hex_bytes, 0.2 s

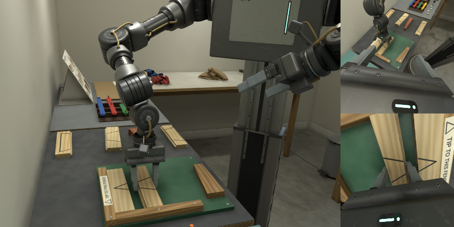R -56 473 749, 4 99 -13, -96 0 -29, 49. L 212 155 666, -62 58 53, 75 22 63, 110. Base. Camera 1361, 1 32 95, 100 -4 0

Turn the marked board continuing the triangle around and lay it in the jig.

805803801800800800A40800800800800800800000800800800
